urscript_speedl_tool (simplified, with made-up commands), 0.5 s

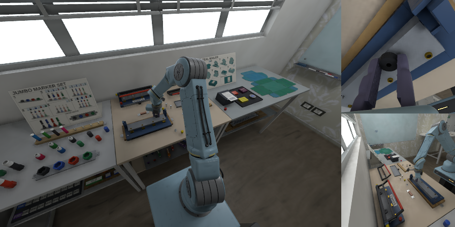R -92 606 568, -1 100 0, 98 1 -18, 23. Head -23 46. Camera 669, 0 72 70, 100 0 0

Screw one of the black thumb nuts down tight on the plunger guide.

speedl(in_tool([-0.004, -0.001, 0.002, 0.00, 0.01, 0.45]), a=5)
rq_move(205)
set_head([0.00, 0.00])
